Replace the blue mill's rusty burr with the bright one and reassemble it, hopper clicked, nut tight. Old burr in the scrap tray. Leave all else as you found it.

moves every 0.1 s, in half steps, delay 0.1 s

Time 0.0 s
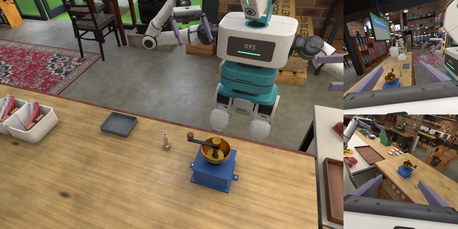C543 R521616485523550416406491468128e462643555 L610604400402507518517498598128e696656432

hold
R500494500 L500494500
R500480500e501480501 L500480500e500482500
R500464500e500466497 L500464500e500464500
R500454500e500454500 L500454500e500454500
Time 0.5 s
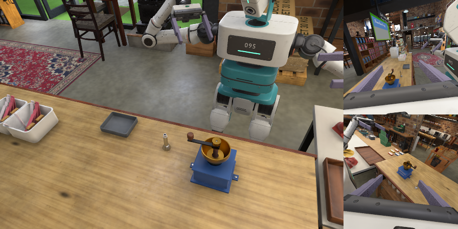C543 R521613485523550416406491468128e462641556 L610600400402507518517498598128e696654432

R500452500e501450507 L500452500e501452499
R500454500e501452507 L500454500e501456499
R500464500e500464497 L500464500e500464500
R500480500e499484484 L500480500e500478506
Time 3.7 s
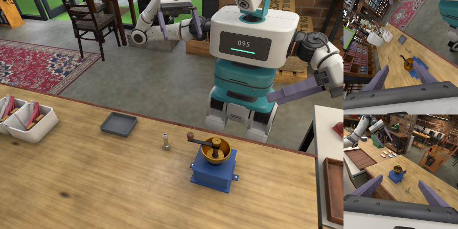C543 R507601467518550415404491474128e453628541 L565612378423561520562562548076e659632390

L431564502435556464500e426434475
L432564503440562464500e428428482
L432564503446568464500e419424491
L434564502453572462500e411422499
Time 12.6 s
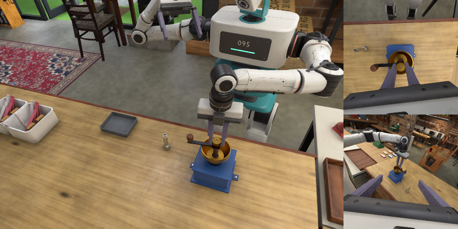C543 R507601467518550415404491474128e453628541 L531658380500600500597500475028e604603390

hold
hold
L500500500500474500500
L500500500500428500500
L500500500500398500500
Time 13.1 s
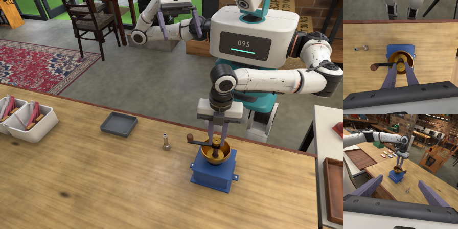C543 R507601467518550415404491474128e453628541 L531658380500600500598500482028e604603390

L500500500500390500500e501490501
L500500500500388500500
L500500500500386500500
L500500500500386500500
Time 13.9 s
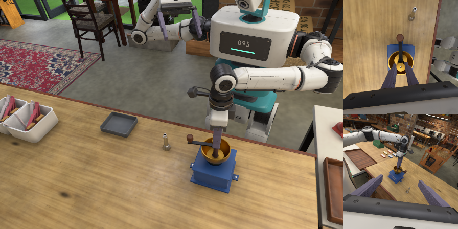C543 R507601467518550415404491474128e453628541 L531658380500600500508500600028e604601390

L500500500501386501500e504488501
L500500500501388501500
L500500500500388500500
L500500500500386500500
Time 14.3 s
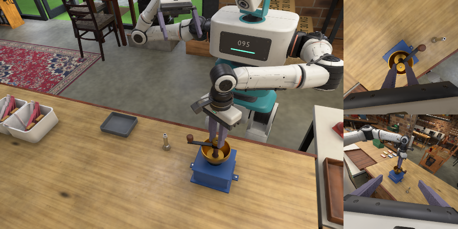C543 R507602467518550415404491474128e453628541 L531658379500600500430500572028e605598391

L500500500501386501500
L500500500501388501500
L500500500500388500500
L500500500500386500500
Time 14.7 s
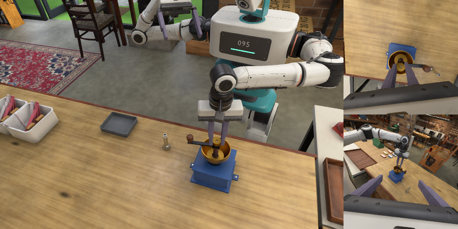C543 R507601467518550415404491474128e453628541 L531658379500600500400500494028e605597391

L500500500501386501500
L500500500500386500500
L500500500500388500500
L500500500501414501500
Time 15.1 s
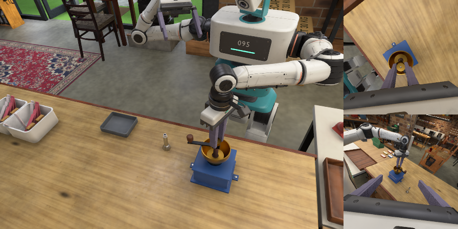C543 R507601467518550415404491474128e453628541 L531658379500600500440500420028e605595392

L500500500500458500500
hold
hold
L500500500500500500512
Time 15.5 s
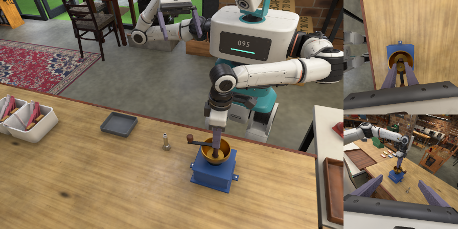C543 R507601467518550415404491474128e453628541 L531658380500600500475500403028e605594392

hold
hold
hold
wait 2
L500500500500508500500
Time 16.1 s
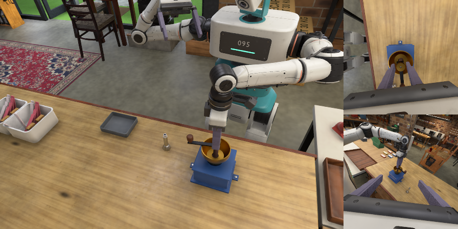C543 R507601467518550415404491474128e453628541 L531658380500600500475500403040e605594392

L500500500500548500500
L500500500500590500500
L500500500500608500500
L500500500499612501500e503504497
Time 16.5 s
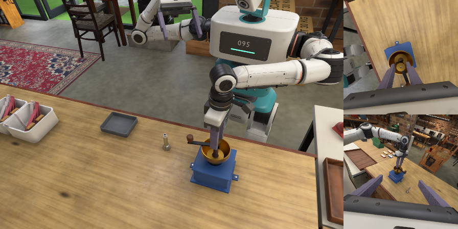C543 R507601467518550415404491474128e453628541 L531658380500600500443500418040e605595392

L500500500500612500500
L500500500500612500500
L500502500500614500500
L501500499500614500500
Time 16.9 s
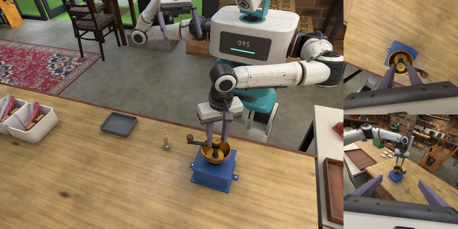C543 R507601467518550415404491474128e453628541 L531658380500600500401500489040e605597391

L500500500500612500500
L500500500500612500500
L500500500500614500500
L500500500499614501500
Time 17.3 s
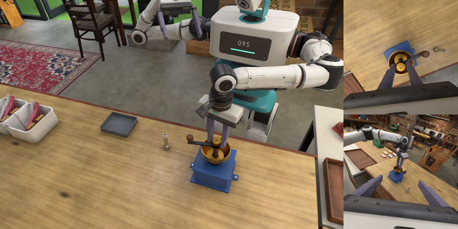C543 R507601467518550415404491474128e453628541 L531658380500600500426500568040e605599391

L500500500500612500500
L500500500500612500500
L500500500500612500500
L500500500500612500500
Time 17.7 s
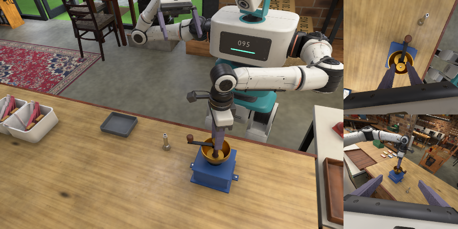C543 R507601467518550415404491474128e453628541 L531658380500600500503500600040e605601390

L500500500500614500500
L500500500500614500500
L500500500500612500500
L500500500500612500500
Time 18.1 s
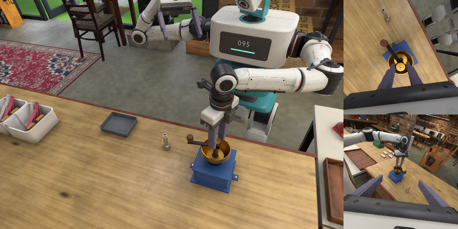C543 R507601467518550415404491474128e453628541 L531658380500600500578500563040e605602390

L500500500500612500500
L500500500500606500460
L500500500500566500500
hold
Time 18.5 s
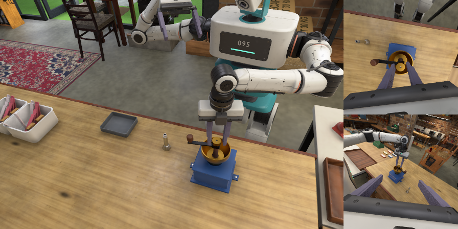C543 R507601467518550415404491474128e453628541 L531658379499600500599501485040e604604390

hold
L500500500500500500500
hold
L500500500499492499500
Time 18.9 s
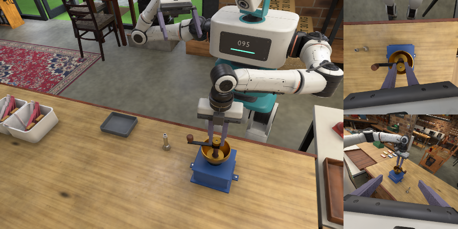C543 R507602467518550415404491474128e453628541 L531658380499600501597501475028e604604390

L500500500499452499500
L500500500500410500500e501488501
L500500500500392500500
L500500500500388500500
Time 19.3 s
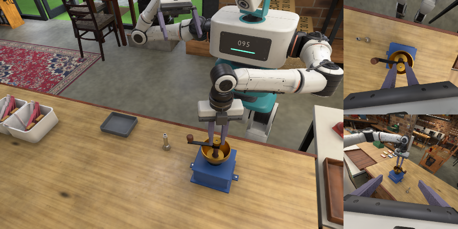C543 R507601467518550415404491474128e453628541 L531658380500600500599500510028e604603390

L500500500500386500500
L500500500500386500500
L500500500500388500500
L500500500500388500500
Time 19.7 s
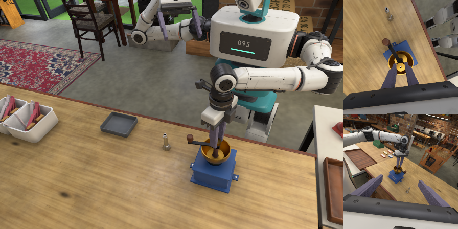C543 R507601467518550415404491474128e453628541 L531658380500600500558500582028e605601390

L500500500501386501500
L500500500501386501500
L500500500500388500500
L500500500501388501500
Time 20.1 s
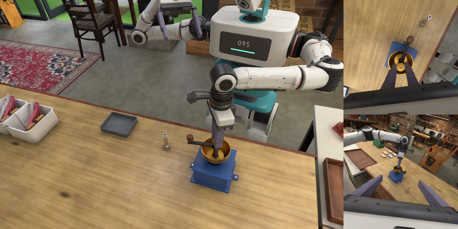C543 R507601467518550415404491474128e453628541 L531658379500600500476500597028e605600390

L500500500501386501500
L500500500501386501500
L500500500501388501500e503486503
L500500500501388501500
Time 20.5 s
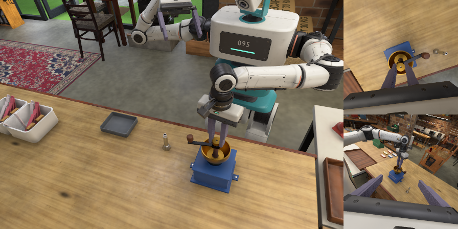C543 R507601467518550415404491474128e453628541 L531658379500600500411500546028e605598391

L500500500501386501500
L500500500501386501500
L500500500501388501500
L500500500501388501500
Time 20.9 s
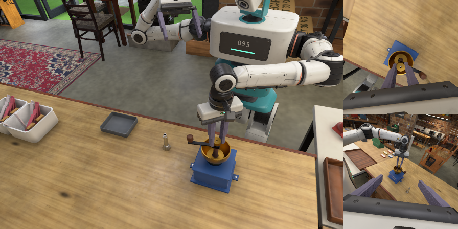C543 R507601467518550415404491474128e453628541 L531657379500600500407500463028e605596392

L500500500500386500500
L500500500500394500500
L500500500501434501500
hold
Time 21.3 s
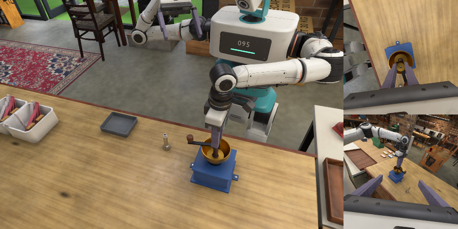C543 R507601467518550415404491474128e453628541 L531657380500600500465500406028e605594392

hold
L500500500500500500500
hold
L500500500500500500512
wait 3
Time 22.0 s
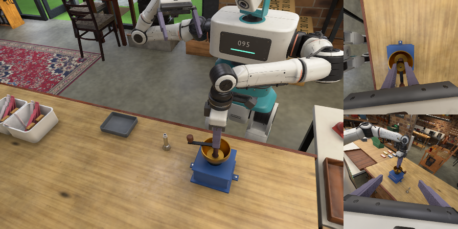C543 R507601467518550415404491474128e453628541 L531657380500600500475500403028e605593392

hold
hold
L500500500500508500500
L500500500500548500500
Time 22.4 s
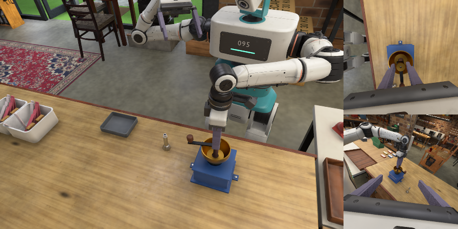C543 R507601467518550415404491474128e453628541 L531657380500600500475500403040e605593392

L500500500500590500500
L500500500500608500500
L500500500499612501500
L500500500499612501500
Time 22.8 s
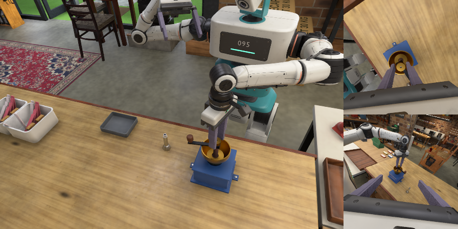C543 R507601467518550415404491474128e453628541 L531657380500600500427500431040e605595392

L500502500500612500500
L501500499500614500500
L500500500500614500500
L500500500500612500500
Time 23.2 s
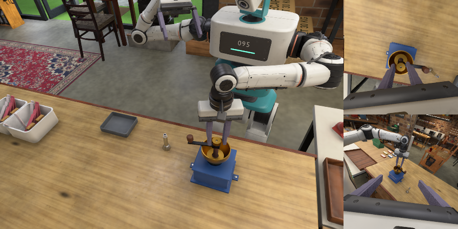C543 R507601467518550415404491474128e453628541 L531657380500600500401500510040e605598391

L500500500500612500500
L500500500500614500500
L500500500500614500500
L499500501500612500500
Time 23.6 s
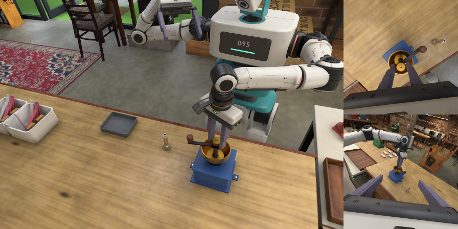C543 R507601467518550415404491474128e453628541 L531657379500600500443500582040e605600390

L500500500500612500500
L500500500499612501500e501500499
L500500500499612501500
L500500500500614500500
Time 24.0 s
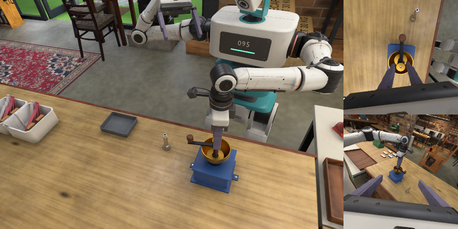C543 R507601467518550415404491474128e453628541 L531658380500600500524500597040e605601390

L500500500500614500500
L500500500500612500500
L500500500500612500500
L500500500500614500500
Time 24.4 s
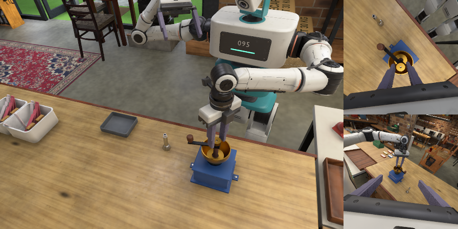C543 R507601467518550415404491474128e453628541 L531657380499600500589500545040e605602390

L500500500499606499460
L500500500499564499500
L500500500500522500500
hold
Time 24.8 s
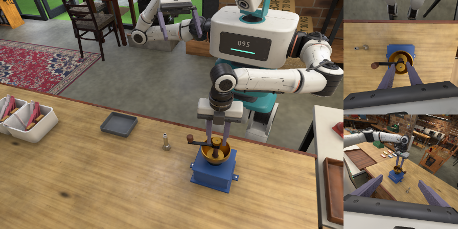C543 R507601467518550415404491474128e453628541 L531657380500600500597500477040e604603390

hold
hold
L500500500500492500500
L500500500500452500500
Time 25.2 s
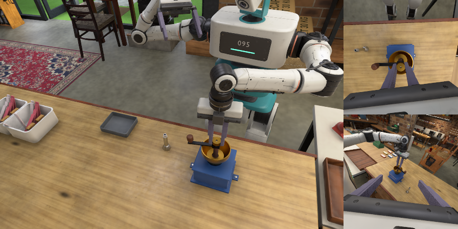C543 R507601467518550415404491474128e453628541 L531657380500600500597500475028e604603390

L500500500500410500500
L500500500500392500500
L500500500500388500500
L500498500500386500500
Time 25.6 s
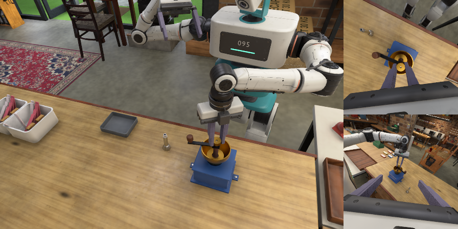C543 R507601467518550415404491474128e453628541 L531657380500600500595500530028e604603390

L500498500500386500500e504488501
L500498500500388500500
L500498500500388500500
L500498500500386500500
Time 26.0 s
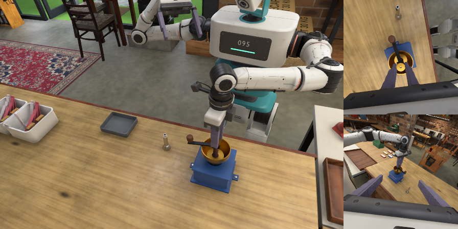C543 R507601467518550415404491474128e453628540 L531657380500600500539500592028e604601390

L500498500500386500500
L500498500500388500500
L500498500500388500500
L501496501500386500500
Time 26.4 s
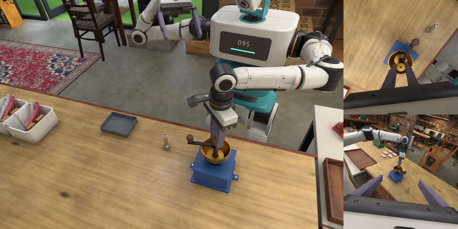C543 R507602467518550415404491474128e453628540 L531657379500600500456500590028e604600390

L501496501500386500500
L501496501500388500500e501484504
L500496500500388500500
L500496500500386500500
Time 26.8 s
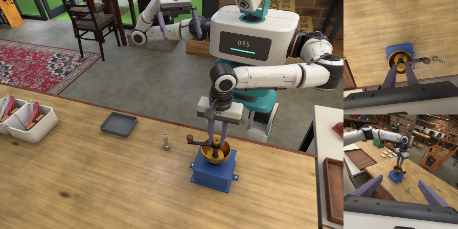C543 R507602467518550415404491474128e453628541 L531657379500600500403500526028e605597391

L500496500500386500500
L500496500500388500500
L500494500500388500500
L500494500500386500500
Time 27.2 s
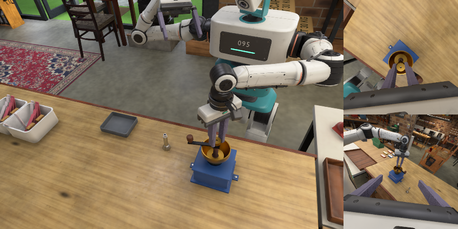C543 R507601467518550415404491474128e453628541 L531657379500600500417500444028e605595392

L500494500500394500500
L501500501500434500500
L501502501
hold
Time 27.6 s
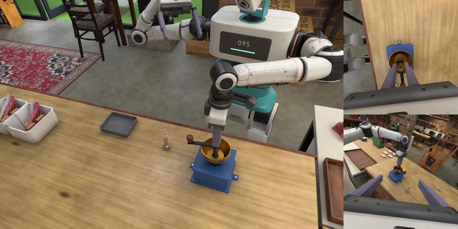C543 R507601467518550415404491474128e453628541 L531656380500600500474500403028e605593392

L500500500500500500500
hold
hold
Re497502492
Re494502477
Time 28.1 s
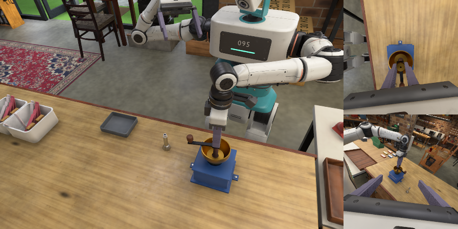C543 R507602467518550415404491474128e453628541 L531657380500600500475500403028e605593392

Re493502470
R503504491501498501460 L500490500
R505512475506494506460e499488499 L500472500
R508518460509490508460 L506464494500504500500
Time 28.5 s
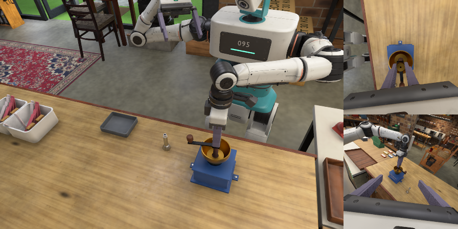C543 R507602466519551416404490473128e452628536 L531655380500600500475500403028e605593392

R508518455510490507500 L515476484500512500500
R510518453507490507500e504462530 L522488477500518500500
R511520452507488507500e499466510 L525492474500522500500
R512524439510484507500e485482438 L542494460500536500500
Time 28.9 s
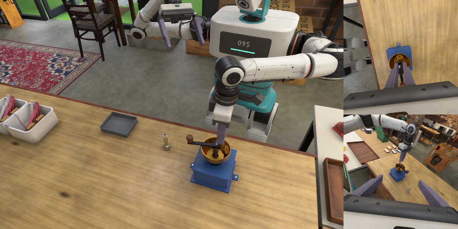C543 R509607456522558422408487464122e452621541 L534650376500600500465500406005e607591392

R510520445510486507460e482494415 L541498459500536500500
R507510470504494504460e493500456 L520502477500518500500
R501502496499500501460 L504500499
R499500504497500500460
